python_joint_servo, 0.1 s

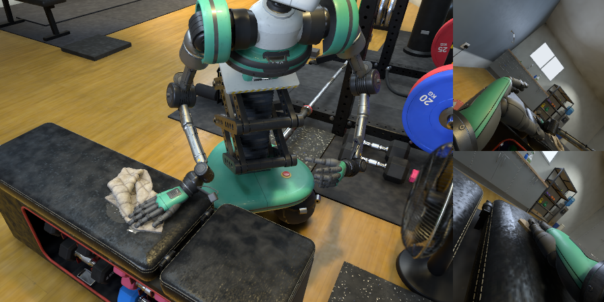R joints -4 17 -4 101 -52 -69 101, 397 -432 412, 16 -38 -91, 31 -85 41, 30, tips 55 104 74, 27 144 97, 4 154 102, -18 146 96, -39 123 86. L joints 15 40 -39 85 -8 62 113, 388 76 568, -21 -96 17, -95 16 -29, 96, tips 15 12 123, 21 -106 124, 4 -106 125, -13 -107 122, -28 -104 102. Torso joints 57. Camera 1169 -402 1268, -78 19 -59, 23 97 1
right.servo_j([-0.066, 0.290, -0.065, 1.759, -0.910, -1.211, 1.769])
right.gripper.move(0.030)
right.move_thumb(0.055, 0.104, 0.074)
right.move_index(0.027, 0.144, 0.097)
right.move_middle(0.004, 0.154, 0.102)
right.move_ring(-0.018, 0.146, 0.096)
right.move_little(-0.039, 0.123, 0.086)
left.servo_j([0.265, 0.698, -0.672, 1.485, -0.135, 1.088, 1.976])
left.gripper.move(0.096)
left.move_thumb(0.015, 0.012, 0.123)
left.move_index(0.021, -0.106, 0.124)
left.move_middle(0.004, -0.106, 0.125)
left.move_ring(-0.013, -0.107, 0.122)
left.move_little(-0.028, -0.104, 0.102)
torso.move(0.057)

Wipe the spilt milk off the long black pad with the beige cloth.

right.servo_j([-0.035, 0.293, -0.061, 1.721, -0.898, -1.194, 1.766])
right.move_index(0.027, 0.144, 0.096)
right.move_middle(0.004, 0.153, 0.102)
right.move_ring(-0.018, 0.144, 0.098)
left.servo_j([0.265, 0.697, -0.672, 1.485, -0.135, 1.087, 1.977])
